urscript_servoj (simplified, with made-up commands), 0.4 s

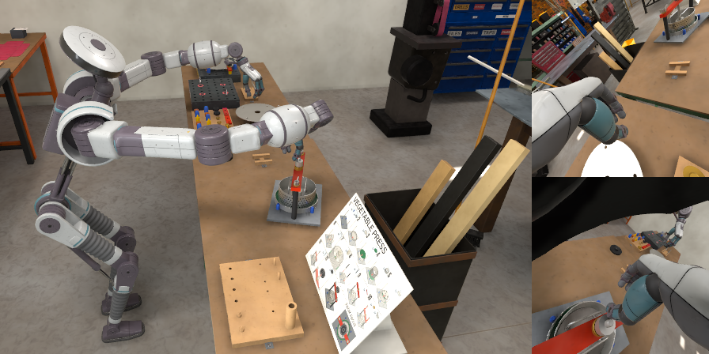R joints 125 38 -96 55 133 -93 -90, 842 -286 206, 0 0 -100, -30 95 0, 49, tips 35 32 152, 30 101 154, 6 101 154. L joints 116 54 -80 68 106 -67 -34, 880 417 195, 1 0 -100, -71 71 0, 16, tips 21 -40 153, 30 -76 155, 6 -76 155. Torso joints 434. Base. Camera 206 -1744 1107, 28 79 -54, 95 -32 3
right: servoj([2.1862, 0.6692, -1.6811, 0.9562, 2.3185, -1.6181, -1.5681])
right: rq_move(150)
right: set_thumb([0.035, 0.032, 0.152])
right: set_index([0.030, 0.101, 0.154])
right: set_middle([0.006, 0.101, 0.154])
left: servoj([2.0327, 0.9451, -1.3976, 1.1880, 1.8450, -1.1643, -0.6005])
left: rq_move(221)
left: set_thumb([0.021, -0.040, 0.153])
left: set_index([0.030, -0.076, 0.155])
left: set_middle([0.006, -0.076, 0.155])
set_torso([0.434])
set_base([0.000, 0.000, 0.0000])

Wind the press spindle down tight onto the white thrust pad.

right: servoj([2.1879, 0.6533, -1.6888, 0.9218, 2.3226, -1.6371, -1.6011])
right: rq_move(106)
right: set_thumb([0.011, 0.010, 0.152])
right: set_middle([0.006, 0.102, 0.154])
left: servoj([2.0349, 0.9467, -1.3957, 1.1880, 1.8470, -1.1663, -0.6018])
left: set_middle([0.006, -0.077, 0.154])
set_torso([0.433])
set_base([0.001, 0.000, -0.0014])
